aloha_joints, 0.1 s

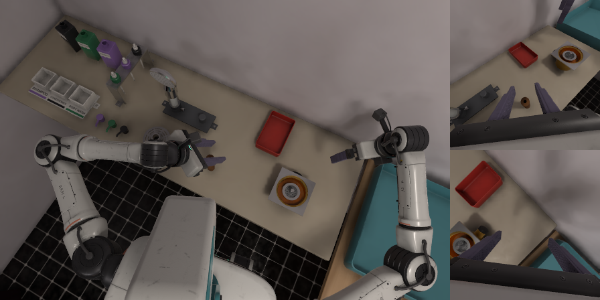R joints 89 46 -68 71 -97 100 -6, 585 -333 137, 15 9 -98, 49 -87 -1, 128. L joints 84 54 -66 134 -104 76 41, 436 94 160, 48 -41 -77, -64 -77 1, 54. Torso joints 313. Camera 158 -25 992, 33 11 -94, 34 -94 1
[1.466, 0.941, -1.155, 2.339, -1.816, 1.318, 0.717, 0.42, 1.554, 0.802, -1.182, 1.241, -1.687, 1.748, -0.096, 1.00, 0.313]

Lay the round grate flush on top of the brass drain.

[1.423, 1.120, -1.116, 2.358, -1.758, 1.288, 0.623, 0.42, 1.554, 0.802, -1.182, 1.241, -1.687, 1.748, -0.096, 1.00, 0.313]
